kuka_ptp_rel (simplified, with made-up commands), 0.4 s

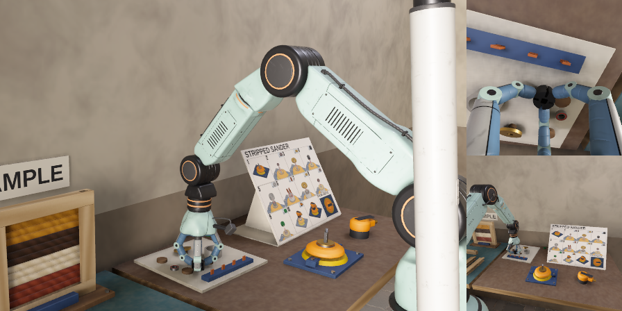R joints 4 41 92 0 40 -72, 534 -38 866, 0 -1 -100, 37 93 0, 29, tips 0 -23 133, 20 11 134, -20 11 134. Torso joints 288. Base. Camera -204 850 1365, 57 -80 -18, -81 -59 3

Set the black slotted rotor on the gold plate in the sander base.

PTP_REL {A1 0.00, A2 -0.72, A3 0.12, A4 0.00, A5 0.58, A6 0.00}
GRIP(13.1)
SET_thumb({thumb_x 0.0, thumb_y 5.2, thumb_z -3.5})
SET_index({index_x -9.3, index_y -5.2, index_z -6.6})
SET_middle({middle_x 8.2, middle_y -4.3, middle_z -7.0})
